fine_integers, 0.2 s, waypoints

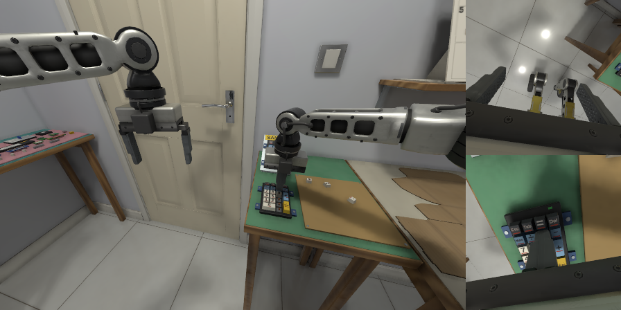R 514 -149 32, 0 0 -100, -24 -97 0, 0. L 447 164 172, 0 0 -100, 0 -100 0, 110. Base. Camera 131 0 354, 88 0 -48, 0 -100 0
51430,-14934,3150,31173,-3784,12,0,44743,16391,17213,31406,6,-8,11000,0,0,0

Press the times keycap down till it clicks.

51432,-14933,2150,31162,-3788,-20,37,44745,16392,17212,31405,6,-8,11000,12,8,3
